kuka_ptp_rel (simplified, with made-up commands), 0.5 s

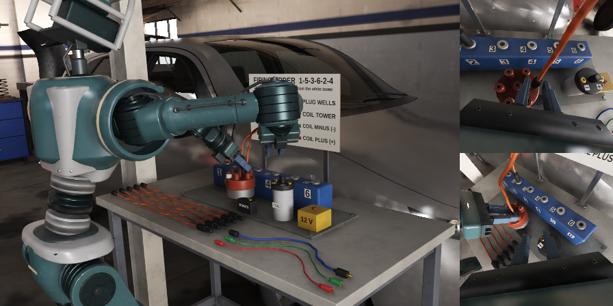R joints 105 64 -110 108 108 -40 -20, 513 -195 1038, 39 57 -72, 82 -57 0, 27. L joints 91 11 -105 101 42 -70 89, 517 -60 971, 67 -17 -72, -26 -97 -1, 24. Torso joints 421. Base. Camera -446 -1093 1330, 64 74 -22, 74 -67 -5

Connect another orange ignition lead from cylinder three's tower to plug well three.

R: PTP_REL {A1 5.52, A2 -6.49, A3 -5.62, A4 5.39, A5 -10.40, A6 -8.56, A7 11.38}
L: PTP_REL {A1 5.94, A2 8.57, A3 1.64, A4 18.29, A5 8.00, A6 -7.17, A7 -1.10}
SET_torso({t1 1.4})
